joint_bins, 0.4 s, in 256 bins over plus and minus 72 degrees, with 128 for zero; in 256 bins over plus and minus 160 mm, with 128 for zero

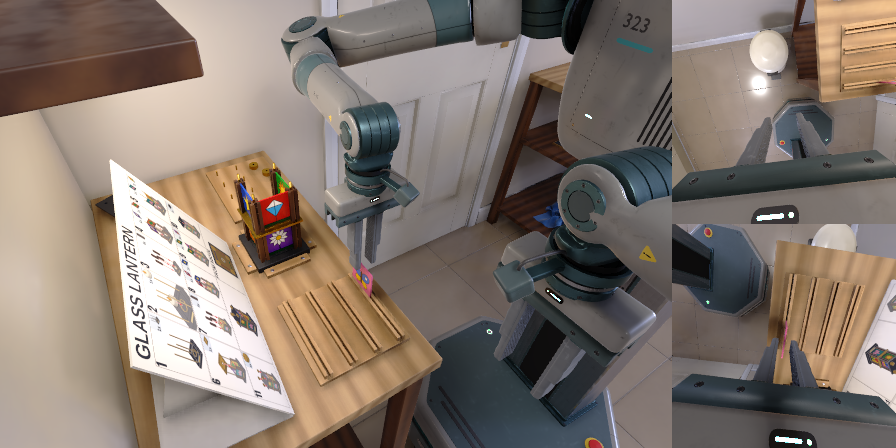R joints 70 43 -88 129 71 -90 -7, 448 -174 95, 0 0 -100, 100 5 0, 22. L joints 87 38 -95 137 84 -88 103, 407 141 178, 0 0 -100, 6 -100 0, 46. Torso joints 762. Base. Camera 719 265 630, -33 -67 -66, -90 45 -1

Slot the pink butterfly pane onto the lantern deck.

126 128 127 127 125 129 127 43 128 128 128 128 128 128 128 91 128 128 128 128
